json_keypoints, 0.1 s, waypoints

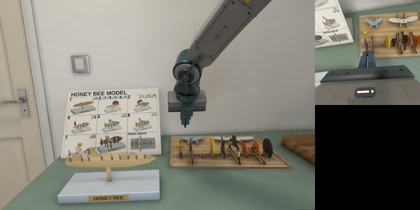R 680 172 179, 61 -4 -79, -6 -100 0, 4. Base. Camera 45 264 355, 98 0 -18, -1 -100 -4
{"arm": {"points": [606.8, 177.1, 273.8, 680.6, 184.3, 178.7, 679.1, 160.6, 178.7]}, "base": [0.0, 0.0, 0.000]}

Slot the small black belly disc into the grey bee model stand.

{"arm": {"points": [559.1, 237.3, 277.8, 633.0, 240.1, 182.8, 631.1, 220.2, 182.8]}}
